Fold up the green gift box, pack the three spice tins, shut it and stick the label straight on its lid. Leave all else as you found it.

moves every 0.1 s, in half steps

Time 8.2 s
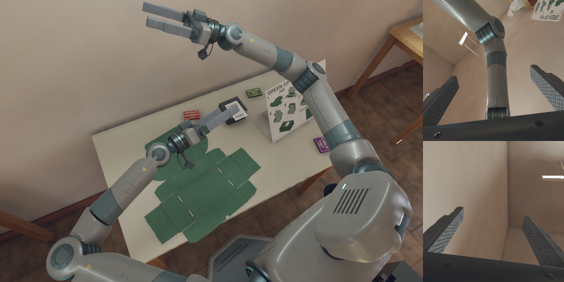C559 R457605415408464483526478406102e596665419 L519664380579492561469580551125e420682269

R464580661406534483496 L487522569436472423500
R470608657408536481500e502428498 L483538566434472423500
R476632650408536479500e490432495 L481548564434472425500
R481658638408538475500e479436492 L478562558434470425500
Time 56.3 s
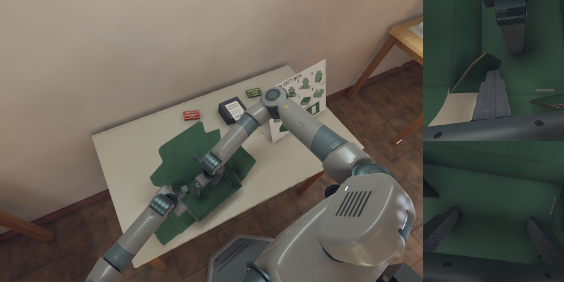C559 R506787360497600503576500565119e569687408 L478780348521586547573518434000e424709244

hold
hold
hold
hold
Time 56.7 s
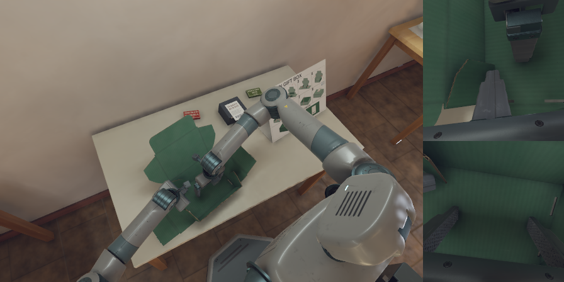C559 R506787360497600503576500565119e569687408 L480782353521586547571519433000e425710248

hold
hold
L500502500
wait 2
L488492477
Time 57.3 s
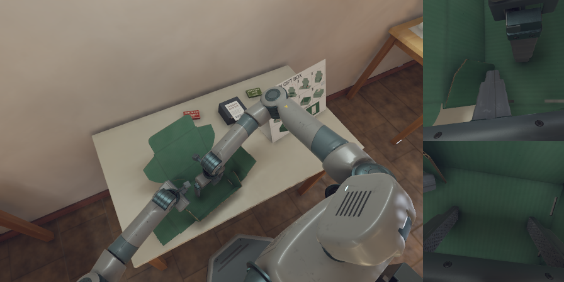C559 R506787360497600503576500565119e569687408 L480782353522586547571519433000e425710248

L476482452
L460474425
L453474411500502498510
L454478419500500498507
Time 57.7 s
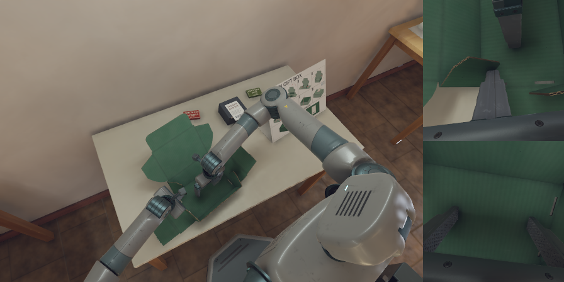C559 R506787360497600503576500565119e569687408 L475779344521586547571519433009e423706238

L459484431500496498500
L459490439492480497505
L457494439483460493515
L460498445475442490500
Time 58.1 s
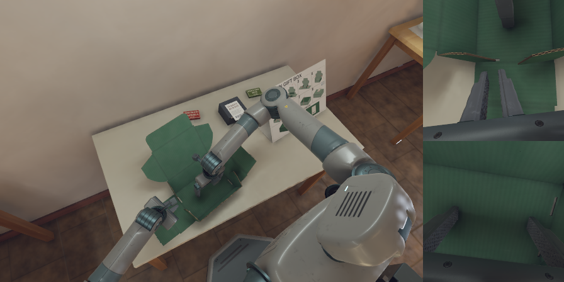C559 R506787360497600503576500565119e569687408 L468777333519587546577516438019e421701226

L466502452471430488510
L471502462469422486500
L473504466469420486511e501508516
L473504468469418486500
